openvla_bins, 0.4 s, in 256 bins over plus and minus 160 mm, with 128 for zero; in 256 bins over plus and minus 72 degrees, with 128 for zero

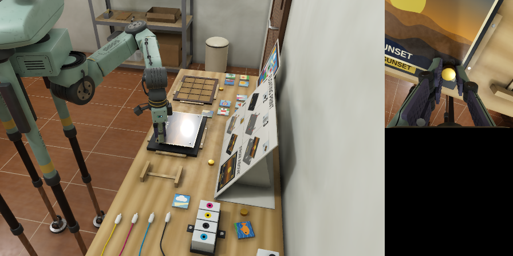R -121 29 1089, -1 78 62, 20 61 -77, 20. Base. Camera 757, 1 -78 -62

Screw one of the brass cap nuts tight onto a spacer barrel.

128 128 128 127 197 183 22 128 128 128
